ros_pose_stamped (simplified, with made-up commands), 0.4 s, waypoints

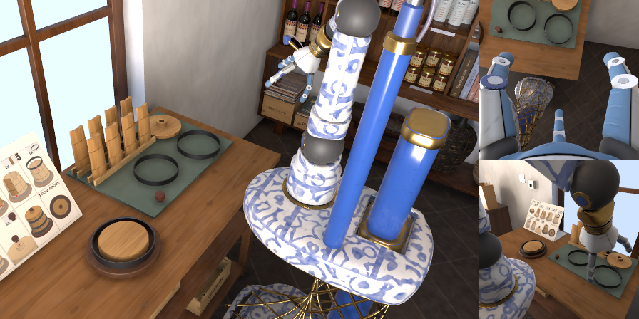R 286 -277 379, 51 5 -86, -31 -92 -24, 142, tips 0 -82 147, 71 41 147, -71 41 147. Base. Camera -134 982 1049, 31 -73 -61, -88 -47 10
pose: {position: {x: 0.2856, y: -0.2769, z: 0.3789}, orientation: {x: -0.946, y: 0.184, z: -0.255, w: 0.076}}
gripper: {position: 0.1421}
thumb: {thumb_x: 0.0000, thumb_y: -0.0819, thumb_z: 0.1467}
index: {index_x: 0.0707, index_y: 0.0408, index_z: 0.1467}
middle: {middle_x: -0.0707, middle_y: 0.0408, middle_z: 0.1467}
base: {forward: 0.0000, left: 0.0000, turn_left: 0.000}

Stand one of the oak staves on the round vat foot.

pose: {position: {x: 0.4388, y: -0.2205, z: 0.3774}, orientation: {x: -0.950, y: 0.232, z: -0.208, w: -0.003}}
thumb: {thumb_x: 0.0000, thumb_y: -0.0818, thumb_z: 0.1467}
middle: {middle_x: -0.0707, middle_y: 0.0408, middle_z: 0.1468}
base: {forward: -0.0001, left: 0.0002, turn_left: 0.000}
